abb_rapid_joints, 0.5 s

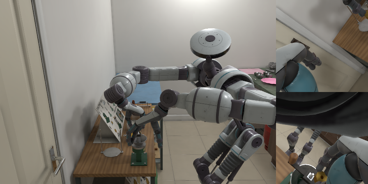R joints 122 2 -89 69 126 -106 -109, 645 178 1038, 1 -1 -100, -100 -3 -1, 22, tips 22 37 153, 34 78 154, 9 79 154. L joints 5 99 29 123 -103 58 -166, 633 430 1079, 10 25 -96, -91 42 1, 119, tips 22 13 151, 30 -130 153, 6 -130 155. Torso joints 420. Base. Camera 791 1395 1683, -13 -93 -33, -99 15 -3
T_ROB_R: MoveAbsJ [121.6,1.6,-89.2,68.8,126.4,-106.2,-108.9], vmax, fine, tool0;
T_ROB_R: g_MoveTo 21.7;
T_ROB_R: Set_thumb [21.9,36.7,152.7];
T_ROB_R: Set_index [34.0,78.3,154.0];
T_ROB_R: Set_middle [8.6,79.2,154.5];
T_ROB_L: MoveAbsJ [5.4,98.9,29.2,123.2,-103.4,57.9,-166.2], vmax, fine, tool0;
T_ROB_L: g_MoveTo 119.0;
T_ROB_L: Set_thumb [21.8,13.3,151.5];
T_ROB_L: Set_index [30.1,-130.1,153.4];
T_ROB_L: Set_middle [5.7,-130.4,154.6];
Set_torso [419.6];
Set_base [0.0,0.0,0.0];

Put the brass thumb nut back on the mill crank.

T_ROB_R: MoveAbsJ [120.9,1.8,-88.7,71.0,126.6,-106.9,-108.9], vmax, fine, tool0;
T_ROB_R: g_MoveTo 6.7;
T_ROB_R: Set_thumb [22.9,55.4,146.8];
T_ROB_R: Set_index [32.1,70.1,151.5];
T_ROB_R: Set_middle [8.2,69.4,150.6];
T_ROB_L: g_MoveTo 118.4;
T_ROB_L: Set_thumb [21.8,13.4,151.4];
T_ROB_L: Set_index [30.0,-130.2,153.5];
T_ROB_L: Set_middle [5.8,-129.9,154.5];
Set_base [-0.1,0.0,0.0];
